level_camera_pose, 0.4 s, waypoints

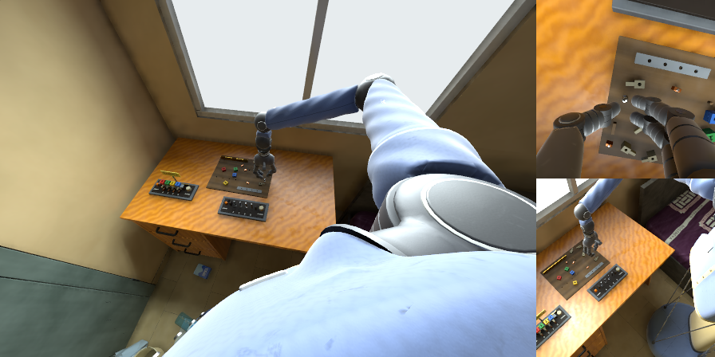R -22 843 663, 0 100 0, -100 0 5, 16, tips 0 -20 177, 15 19 179, -15 19 178. Base. Head -30 53. Camera 1666, 0 80 60, 100 0 0
R494711416500600500400500505016t500500500i500500500m500500500 B500500500 E500500

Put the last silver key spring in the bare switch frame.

R495711417500600500400500509016
